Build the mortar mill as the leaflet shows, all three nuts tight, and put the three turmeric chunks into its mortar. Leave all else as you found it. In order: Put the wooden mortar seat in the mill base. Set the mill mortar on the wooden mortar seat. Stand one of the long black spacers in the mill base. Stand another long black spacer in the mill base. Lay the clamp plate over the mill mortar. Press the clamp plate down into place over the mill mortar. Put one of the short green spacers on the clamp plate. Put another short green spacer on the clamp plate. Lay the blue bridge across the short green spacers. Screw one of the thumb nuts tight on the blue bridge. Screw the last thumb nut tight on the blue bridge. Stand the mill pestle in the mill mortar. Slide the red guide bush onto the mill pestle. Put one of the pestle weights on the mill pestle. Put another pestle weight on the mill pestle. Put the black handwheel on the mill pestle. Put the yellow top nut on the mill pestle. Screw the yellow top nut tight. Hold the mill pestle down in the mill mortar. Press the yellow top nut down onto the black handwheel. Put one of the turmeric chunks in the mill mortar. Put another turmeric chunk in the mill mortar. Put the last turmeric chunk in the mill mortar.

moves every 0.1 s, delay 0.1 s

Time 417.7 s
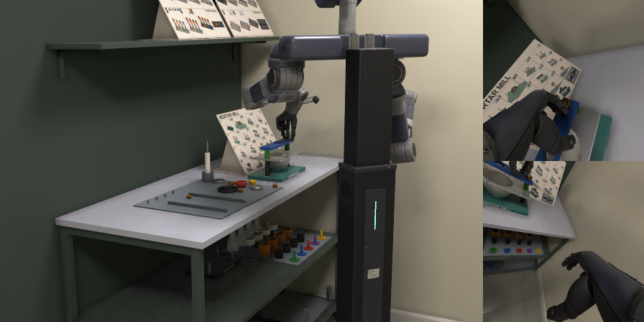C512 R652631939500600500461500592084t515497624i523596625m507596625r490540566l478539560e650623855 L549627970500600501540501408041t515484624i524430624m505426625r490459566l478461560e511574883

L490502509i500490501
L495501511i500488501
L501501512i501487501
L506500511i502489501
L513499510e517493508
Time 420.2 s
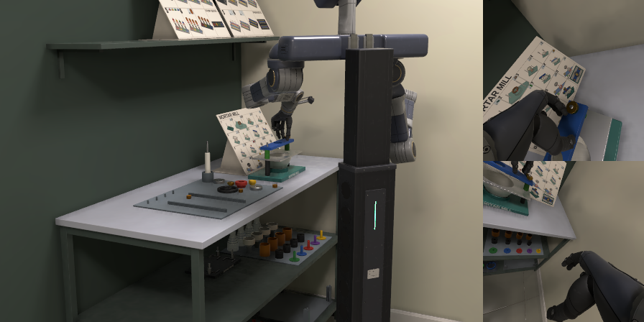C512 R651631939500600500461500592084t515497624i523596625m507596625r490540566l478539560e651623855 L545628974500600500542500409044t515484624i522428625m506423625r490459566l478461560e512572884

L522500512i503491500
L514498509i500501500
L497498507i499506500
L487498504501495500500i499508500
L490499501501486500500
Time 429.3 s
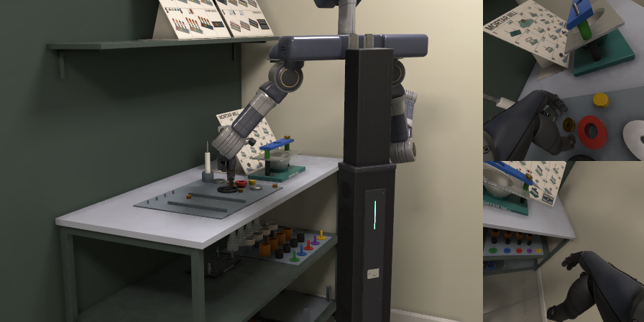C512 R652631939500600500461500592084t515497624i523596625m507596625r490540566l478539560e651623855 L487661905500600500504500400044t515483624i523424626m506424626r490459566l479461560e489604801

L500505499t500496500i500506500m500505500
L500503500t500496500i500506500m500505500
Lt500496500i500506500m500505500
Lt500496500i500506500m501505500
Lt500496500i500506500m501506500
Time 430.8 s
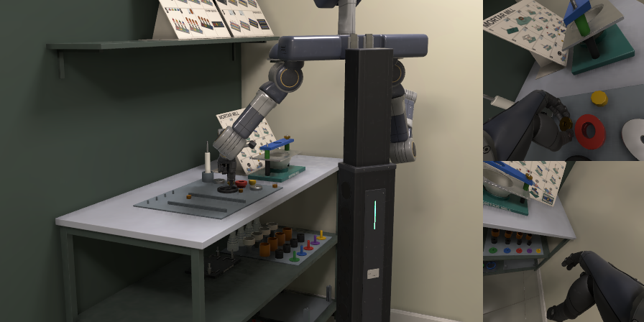C512 R652631939500600500461500592084t515497624i523596625m507596625r490540566l478539560e651623855 L487662905500600500504500400021t516473624i523439626m506437625r491459561l479460555e490605801

L513468508500492500500
L522465516500485499500r499499497l500499498
L526466519500482499500
L527468520500482500500
L527469520500482500500r500499499l500499498e501504539
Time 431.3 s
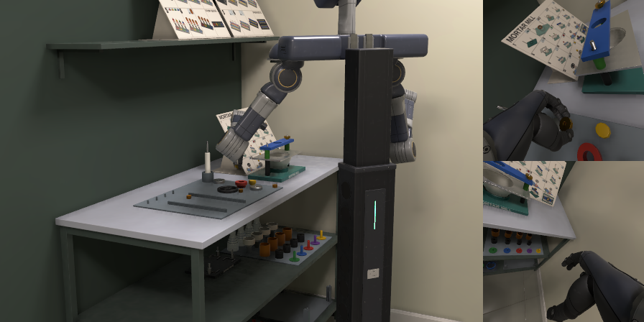C512 R652631939500600500461500592084t515497624i523596625m507596625r490540566l478539560e651623855 L496645912501600500527500404021t516473624i523439626m506437625r490459557l479459553e492608808

L527470519500481500500e499498544
L527470519501481500500e499494548
L527469520501482500500t500478493r500499499
L526469520500482500500
L527469519500482499500
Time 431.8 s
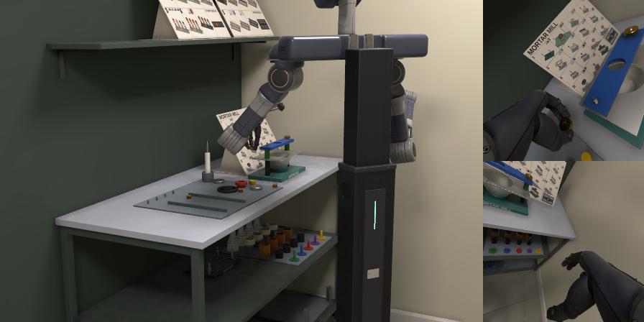C512 R652631939500600500461500592084t515497624i523596625m507596625r490540566l478539560e651623855 L511628924500600501559501419021t515473624i523439626m506437625r490458556l478459551e492607833

L527470519500482499500
L526473518500482500500
L522485515500485500500e516483538
L516498511500490500500
L508507505500495500500
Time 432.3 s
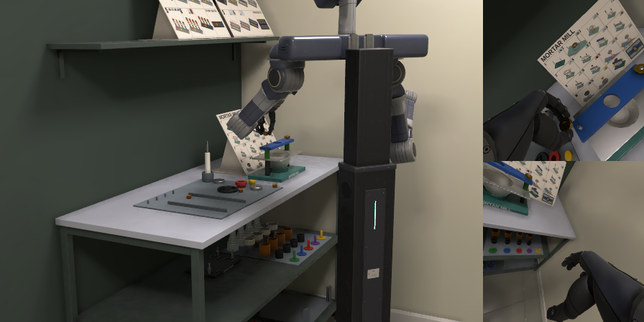C512 R652631939500600500461500592084t515497624i523596625m507596625r490540566l478539560e651623855 L524616934501600501581500442021t515473624i523439625m506437625r490457556l478459551e499597861

L502510500
L499507498501500500500
L499503499
hold
hold
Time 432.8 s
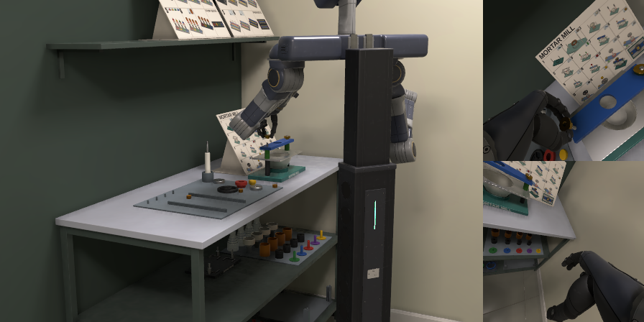C512 R652631939500600500461500592084t515497624i523596625m507596625r490540566l478539560e651623855 L525619935501600502583500444021t515473624i523439625m506437625r490457556l478459551e502598862

hold
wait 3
L499499498
hold
L499500498
hold
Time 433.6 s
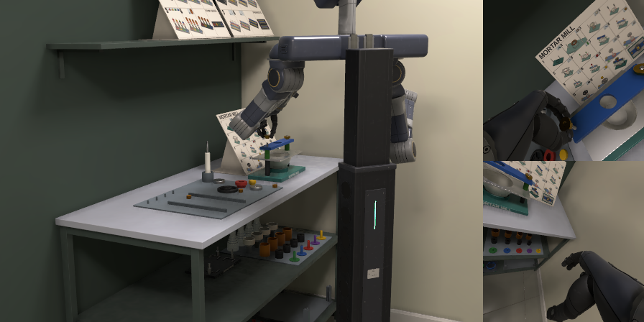C512 R652631939500600500461500592084t515497624i523596625m507596625r490540566l478539560e651623855 L525619935501600502583500444021t515473624i523439625m506437625r490457556l478459551e502598862

hold
hold
L500506499
L500512499
L499512499
L500509498
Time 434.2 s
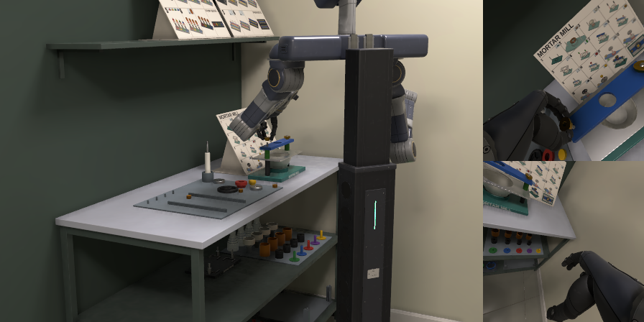C512 R652631939500600500461500592084t515497624i523596625m507596625r490540566l478539560e651623855 L525623935501600502583500444021t515473624i523439625m506437625r490457556l478459551e502599861

L500509498
L500509499500503500500
L500505499500519500500e488502486
L500501498500536500500e477502474
L500501497500544499500
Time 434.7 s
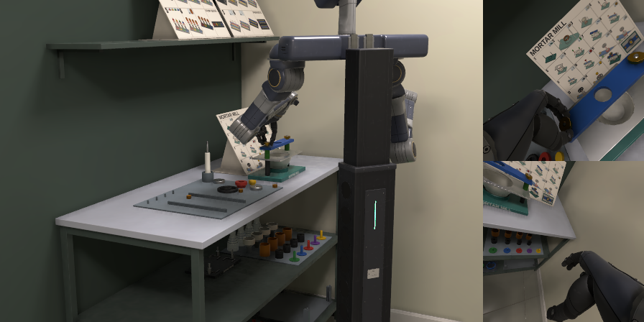C512 R652631939500600500461500592084t515497624i523596625m507596625r490540566l478539560e651623855 L525627935501600501575500434020t515473624i523439625m506437625r490457556l478459551e500601856

L500501497500546499500
L500501497500546500500e477494476
L500500497500542500500t499479493m500511496
L500500498500526499500
hold
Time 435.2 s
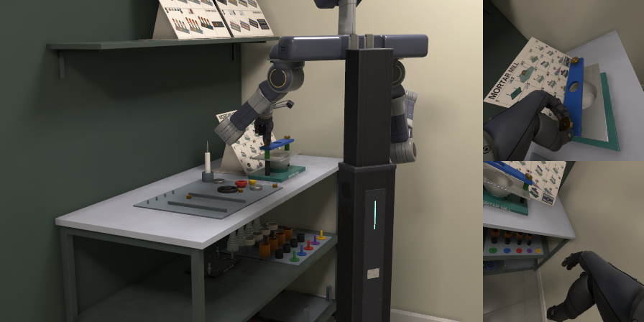C512 R652631939500600500461500592084t515497624i523596625m507596625r490540566l478539560e651623855 L525627935501600500502500400020t516473624i523439626m506437625r490457556l478459551e488599843

L499500498500502500500
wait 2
L499501498t499484496i499509497m500509497
L499502498t500495499i500503499m500503499
Lt500501500i500499500m500499500
L499501498500498500500t500502500i499498500m500498500
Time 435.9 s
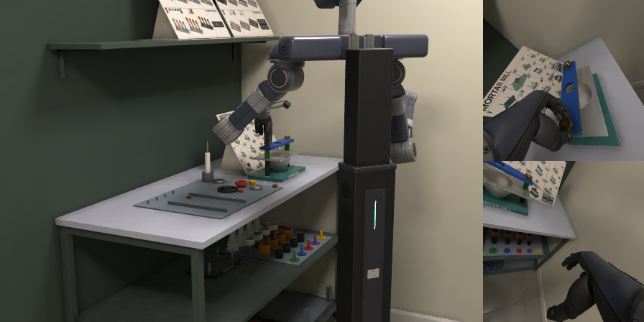C512 R652631939500600500461500592084t515497624i523596625m507596625r490540566l478539560e651623855 L525627935502600500493500400021t515473624i524439626m506436626r490457556l478459551e487599842

L499500498500490501500t500503500i499497500m500497500
L498498498499481502500t500504500i499496500m500496500
L498497498499476501500t500511500i500486499m500488499r500500503l500500503e508501511
L499498497500477501500t500508500i500485498r500501504l500501503
L498499489500486501500i500490499m500493499r500502507l501502506
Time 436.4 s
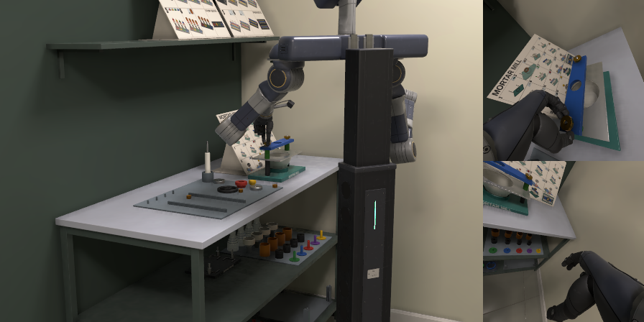C512 R652631939500600500461500592084t515497624i523596625m507596625r490540566l478539560e651623855 L525627935501600500518499402034t515479624i523431626m506429626r490457557l478459551e490600845

L497499483500496500500t500501500i500498500m500498500r500501504l500501503
L506500490r500499503
L517500500r500500502l500500502
L520500501i500506500m500501500
L519500497i500505500
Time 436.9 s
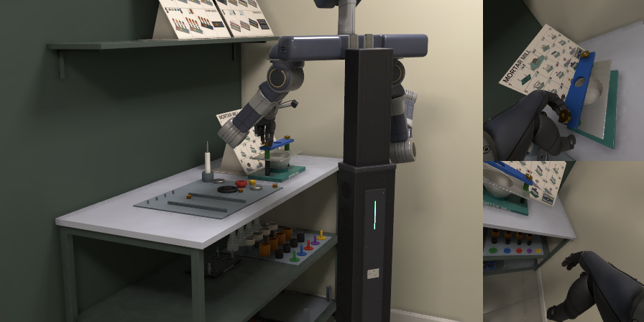C512 R652631939500600500461500592084t515497624i523596625m507596625r490540566l478539560e651623855 L527627931500600500530500405050t515484624i524419625m506420625r490458563l478460556e492602845

L515500493i500501500m501507499r500500502l500500502
L511500489m501509499r500500502e500500500
L506500486m500511499r500501501
L501500486m499513498l501501501
L494500487m498512498
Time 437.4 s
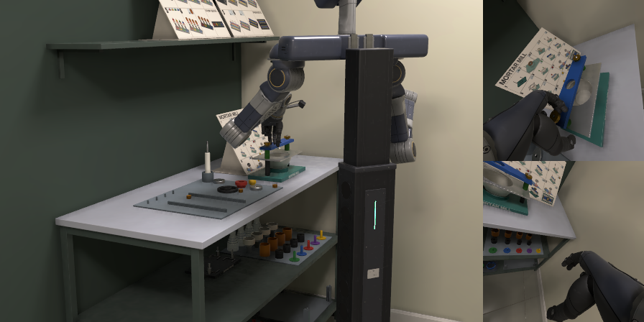C512 R652631939499600500461500592084t515497624i523596625m507596625r490540566l478539560e651623855 L534627928500600500529500404049t515484624i524423625m508417626r490459566l478460559e494603845

L488500488m498508498
L480501490
L476502492m499499501
L479502496m499496502
L481501501m500494501
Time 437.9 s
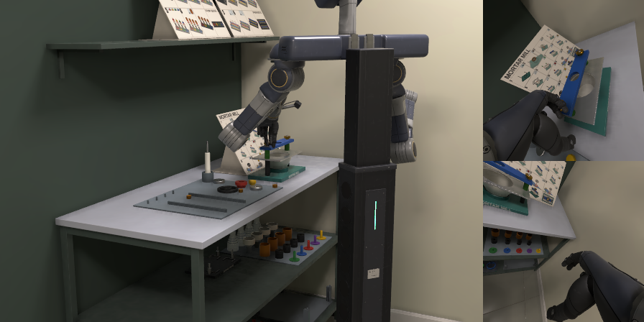C512 R652631939500600500461500592084t515497624i523596625m507596625r490540566l478539560e651623855 L527627923500600500529500404041t515484624i524426625m506430624r490460566l479461560e492605838

L486501506i500494501m501494501
L491501509i500493501
L496501510i500492501e496494508
L501500511i501491501e497493511
L506500511
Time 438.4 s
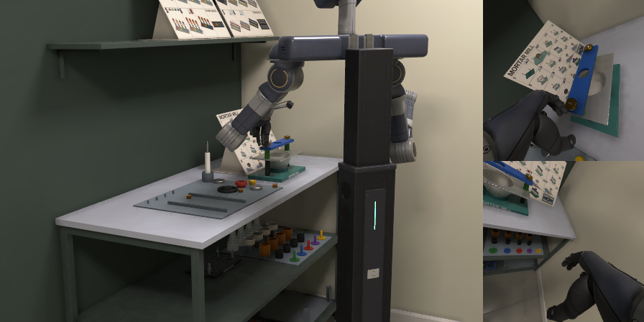C512 R651631939500600500461500592084t515497624i523596625m507596625r490540566l478539560e651623855 L521627925500600500530500405045t515484624i523426625m507423625r490460566l479461560e490604837

L512500510i501494500
L519499509i502497500
L524499507i502501500
L521499502i501504500
L518499497i500505500
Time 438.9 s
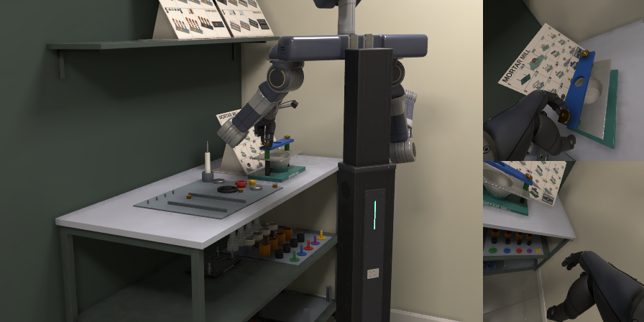C512 R652631939500600500461500592084t515497624i523596625m507596625r490540566l478539560e651623855 L527627931500600500530500405051t515484624i524417626m506420626r490460566l479461560e492602845

L514500492i499504500m500506499
L510500489m500508498
L505500487m499510498
L500500486m499511498e498502493
L494500486m498511498e496501490
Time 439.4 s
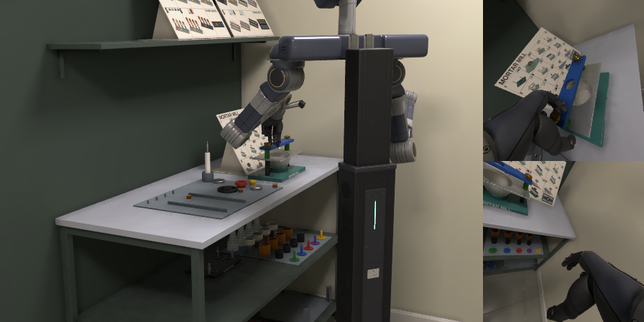C512 R652631939500600500461500592084t515497624i523596625m507596625r490540566l478539560e651623855 L534627929500600500529500404049t515484624i524422626m508417626r490460566l479461560e494604845

L488500487e496502487
L480501489e494502484
L476502492m499499501
L478502496m499496502
L481501501m500495501
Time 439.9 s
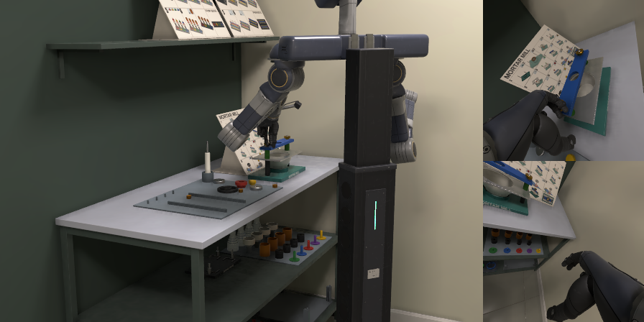C512 R652631939500600500461500592084t515497624i523596625m507596625r490540566l478539560e651623855 L528627923500600500529500404042t515484624i524426625m506429624r490460566l479461560e491605838

L486501506i499495500m501495501
L491501509i500493500
L496500511i500492500
L499500511i501490501
L502500507
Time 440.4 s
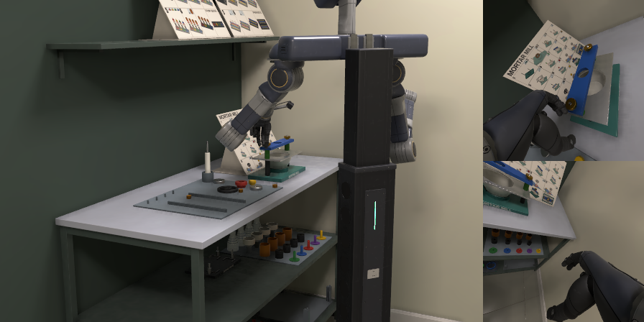C512 R651631939500600500461500592084t515497624i523596625m507596625r490540566l478539560e651623855 L521627925500600500530499405044t515484624i522426625m507423625r490460566l479461560e490604837

Li502494500
Li502497500
hold
L501499499i501500500
L502499500i501501500
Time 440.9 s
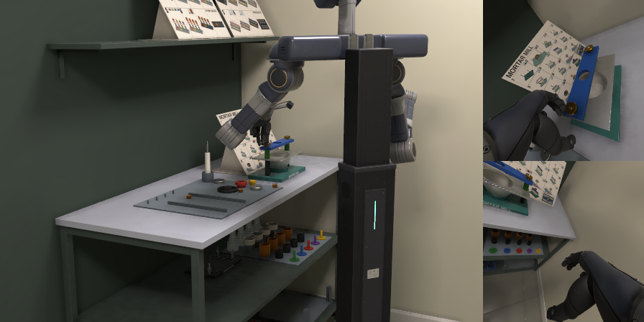C512 R652631939500600500461500592084t515497624i523596625m507596625r490540566l478539560e651623855 L521628927500600500530500405049t515484624i524418625m507423625r490460566l479461560e490603839

L506499504i501502500
L511499507i501503500
L518499507
L523499506i501505500e505496516
L522500502i501506500e504497513
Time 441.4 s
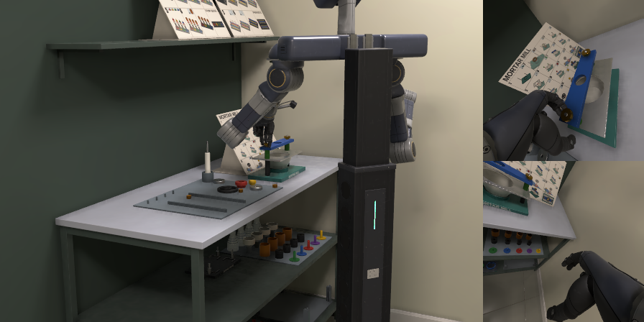C512 R652631939500600500461500592084t515497624i523596625m507596625r490540566l478539560e651623855 L526628931500600500530500405049t515484624i524418625m506422625r490460566l479461560e491602843

L519500497i500504500
L514500492i499501500m500506499
L509500489m500508499
L505500487i499499500m499510498
L500500486m499511498
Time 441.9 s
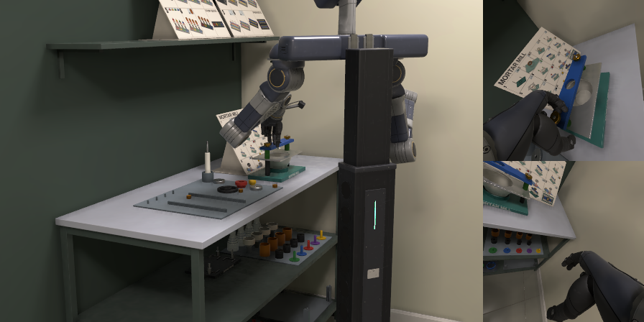C512 R652631939500600500461500592084t515497624i523596625m507596625r490540566l478539560e651623855 L533628929500600500529500404049t515484624i524423625m507417626r490460566l479461560e493603846

L493500486m499510498
L488500487m499506499
L480500489
L475501492m498499500
L477502496m499496501e493498487
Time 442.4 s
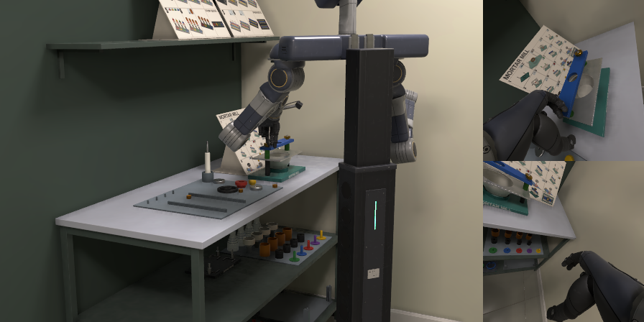C512 R652631939499600500461500592084t515497624i523596625m507596625r490540566l478539560e651623855 L529627923500600500529500404043t515484624i524424625m506429624r490460566l479461560e492605840

L481502501m500495501e493496493
L486501505i500494500m501495501
L490501508i500493501
L495500511i500492501
L500500512i501491501
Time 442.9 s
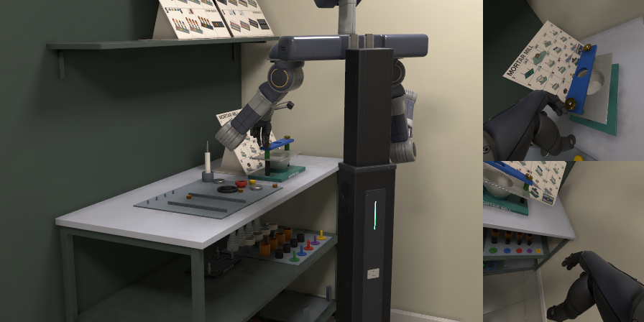C512 R652631939500600500461500592084t515497624i523596625m507596625r490540566l478539560e651623855 L521628925500600500530500405044t515484624i523427625m506423625r490460566l479461560e490604836

L506500511i501491500
L511500509i502493500
L519499508
L523499506i502501500
L521499502i501504500
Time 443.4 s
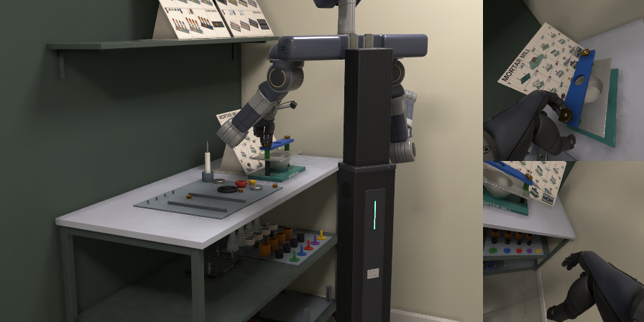C512 R652631939500600500461500592084t515497624i523596625m507596625r490540566l478539560e650623855 L526628931500600500530499405050t515484624i524416625m506421625r490460566l479461560e491602843

L519500497i500505500
L514500492i499504500m501507499
L509500489i499503500m500508499e500501499
L504500487m499510499e498501496
L499499486m499510499
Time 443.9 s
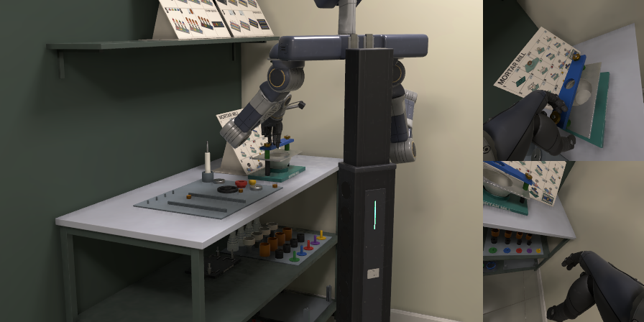C512 R652631939500600500461500592084t515497624i523596625m507596625r490540566l478539560e650623855 L533628929500600500529500404050t515484624i524422625m508417626r490460566l479461560e494603846

L493500486m498510499
L488500487m498508499
L480500488m498505499
L474502490m498500500
L477502496m499497500
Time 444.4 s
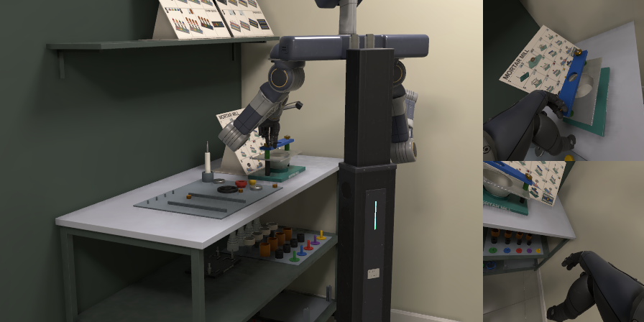C512 R652631939499600500461500592084t515497624i523596625m507596625r490540566l478539560e651623855 L529628923500600500529500404043t515484624i524424625m506430624r490460566l479461560e492605839

L479501501m500495501
L483501506m501495501
L490501509i499493501m501496501e495494505
L496500511
L501499511i500492501
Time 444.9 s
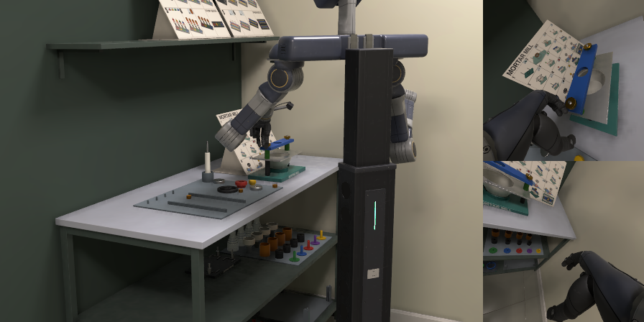C512 R651631939500600500461500592084t515497624i523596625m507596625r490540566l478539560e651623855 L520628925500600500530500405044t515484624i523426625m506423625r490460566l479461560e490604836

L506499511i501496500
L511499510i501500500
L518499508
L520499506i501503499
L508499507i501504499
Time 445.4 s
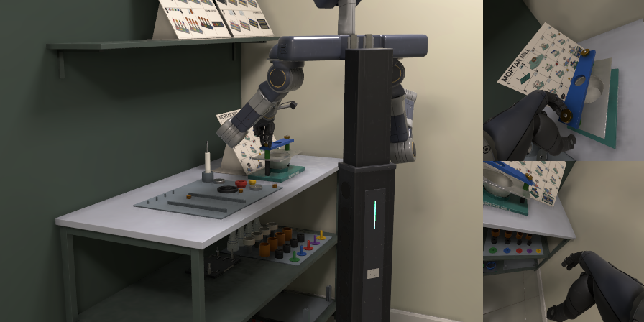C512 R652631939500600500461500592084t515497624i523596625m507596625r490540566l478539560e651623855 L526628931500600499530499405048t515484624i523420626m506422626r490460566l479461560e491602843

L494499509
L491499506i500501500
hold
hold
hold
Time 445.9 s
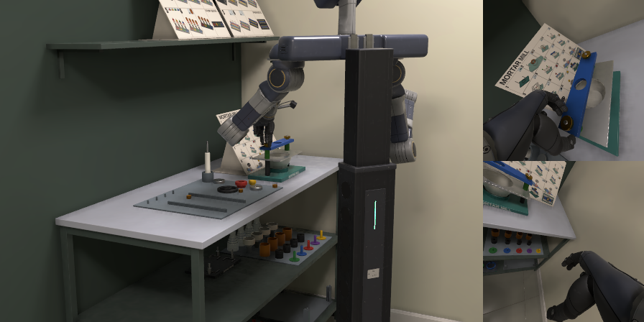C512 R652631939500600500461500592084t515497624i523596625m507596625r490540566l478539560e651623855 L525628934500600500530499404047t515484624i524423625m506423626r490460566l479461560e491601846

hold
L500500499t500492500i500508500m500509500
L500501499t500488500i500511500m500512500
Li500511500m500513500
Lt500490500i500511500
Lt500495500i500504500m500506499
Lt500497499i499501500m500503499
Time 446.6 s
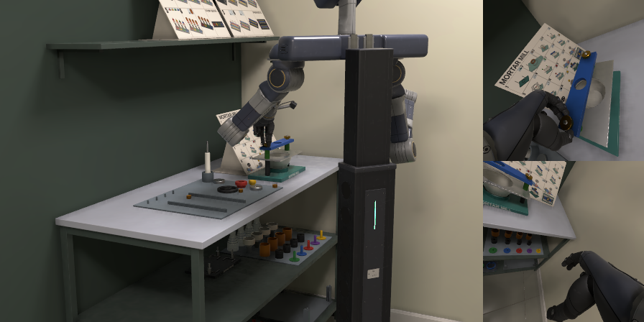C512 R652631939500600500461500592084t515497624i523596625m507596625r490540566l478539560e651623855 L525628934500600500530500405024t515474624i524434625m506435626r490460566l479461560e491601846

Lt501484495i498507497m500509496r500499498l500499498
Lt503473489i498513495m499514493r500500497l501500497
Lt503470488i498515495m499515493l501500497
L500499499500502500500t504469488i498516495m499517493r500500497l501500497
L500498499500516500500t504470488m499516493r500500497e490494493
L500498499500531500500l500500498
L501498498500537500500t502470488r500500497l500500498
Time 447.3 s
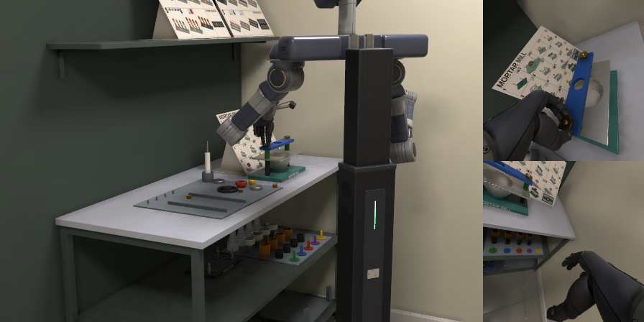C512 R652631939500600500461500592084t515497624i523596625m507596625r490540566l478539560e651623855 L524628935500600499520499402020t516471624i524435625m506438625r490460561l479461556e490600845

L501498498501538499500t500471488m500513494l500500498
L502498498501538499500t496473489i498518494m501511495r500499497l500499498
L503498498500535500500e490484506
L503498498500522500500t493474490m501510495l500499498
L503498497500509499500t491475491i497518494r499499499
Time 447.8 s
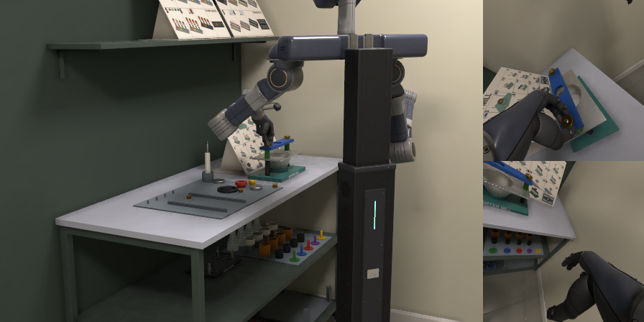C512 R652631939500600500461500592084t515497624i523596625m507596625r490540566l478539560e650623855 L524628935499600500453500412018t523470623i525434626m505441625r491459558l479460553e483593842

Lt490476491m500508496l500499499
Lt490476491i497517494r499499499
L503498497500503500500t489477491r500499499l500499499
L503498497500515500500
L503498497499526500500t488477491r500499499
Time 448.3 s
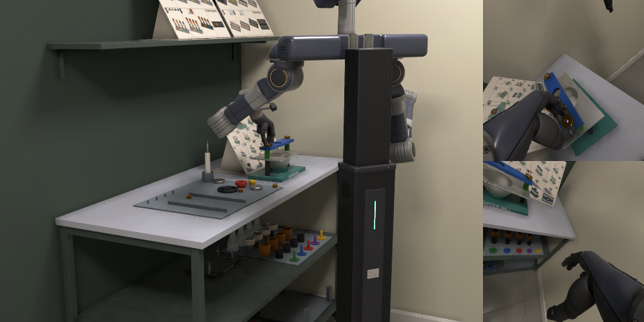C512 R652631939500600500461500592084t515497624i523596625m507596625r490540566l478539560e650623855 L524628935500600500446500416018t522470624i525434626m505441625r490458556l478459551e482592843

L504498497499520500500
L504498497500508499500
hold
L503498497500502500500t489476490
hold
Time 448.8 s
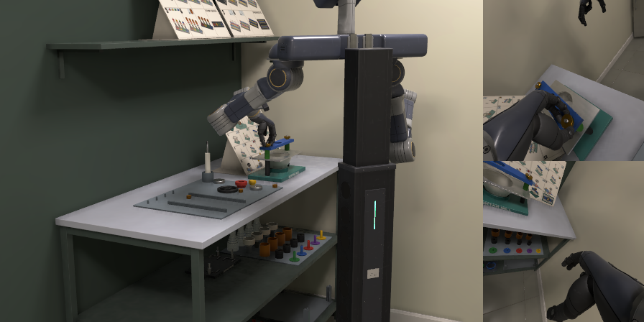C512 R652631939500600500461500592084t515497624i523596625m507596625r490540566l478539560e650623855 L524628935501600500427501432018t519470624i525433626m504440625r490457556l478458551e482590846

hold
Lt496483494i498514496m501507497
L503499497t496494498i499505499m501502499
L503499496499501500500t500501500i500499500m500499500
L503499496t499502500i500498500m500498500
Lt499503500i500497500m500497500
L503497496t499504500i500496500m500495500
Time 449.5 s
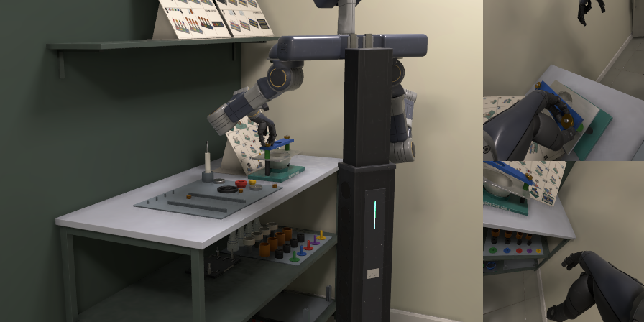C512 R652631939500600500461500592084t515497624i523596625m507596625r490540566l478539560e650623855 L524628935500600500426500432023t520472624i525431626m504439625r490457556l478458551e482590846

L502487497500500500500t497512501i499489500m501484500r500500503l500501504
L498477497500498500500t497515500i499488499m501478499r500501503l500501503e493489503
L486480496499491500500t496512500m502482499r500502507l501502506
L476489495499485500500m502493500r500501504l500501503
L471495495500482500500r500500504
